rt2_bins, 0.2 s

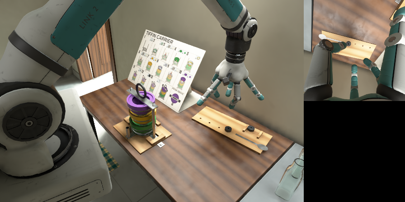R 656 102 933, -1 0 -100, 33 95 0, 60, tips 0 -45 147, 113 -36 129, 20 28 147, -20 27 147, -111 -36 131. Base. Camera 133 -368 1384, 35 74 -57, 89 -45 -3

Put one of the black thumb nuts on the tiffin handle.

0 144 119 100 127 128 137 181 128 133 127 128 128 128 127 128 127 129 128 127 128 128 128 128 128 128
